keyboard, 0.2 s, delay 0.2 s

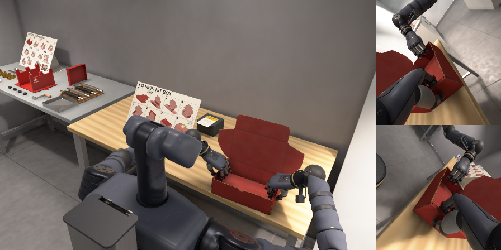R 371 843 899, 7 97 24, -88 -6 48, 4, tips 16 37 124, 21 56 126, 4 57 125, -12 57 122, -28 88 110. L 151 846 1021, 17 97 19, -87 6 49, 5, tips 15 -38 124, 20 -57 125, 4 -58 125, -13 -58 122, -28 -89 109. Base. Camera 1696, 1 50 87, 100 -2 0

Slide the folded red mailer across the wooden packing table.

R> d27 w6 e1 x4 L> d30 w10 e1 x5 little -1 -2 0
